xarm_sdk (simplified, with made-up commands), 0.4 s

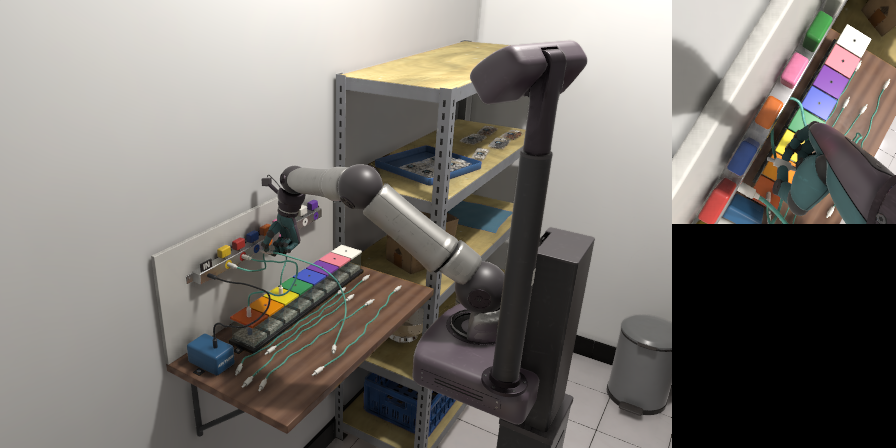R 695 -6 1069, 20 69 -69, 2 -71 -71, 1, tips 18 35 106, 19 56 108, 6 45 62, -10 43 56, -22 42 51. Base. Camera -328 1153 1854, 51 -76 -41, -83 -56 0
arm.set_servo_cartesian([694.6, -5.8, 1069.4, -134.3, -9.2, -7.5])
arm.set_gripper_position(6)
arm.move_thumb(17.9, 34.9, 106.2)
arm.move_index(18.6, 55.8, 107.7)
arm.move_middle(6.5, 45.2, 61.9)
arm.move_ring(-10.4, 43.1, 55.8)
arm.move_little(-22.1, 42.1, 50.6)
base.move(0.0, 0.0, 0.0)

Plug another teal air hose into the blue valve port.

arm.set_servo_cartesian([698.5, -5.7, 1068.6, -134.3, -9.7, -10.5])
arm.set_gripper_position(0)
arm.move_thumb(19.1, 42.2, 102.8)
arm.move_index(20.2, 48.8, 103.7)
arm.move_middle(6.5, 45.0, 62.2)
arm.move_ring(-10.5, 43.4, 55.7)
arm.move_little(-21.7, 42.1, 50.5)
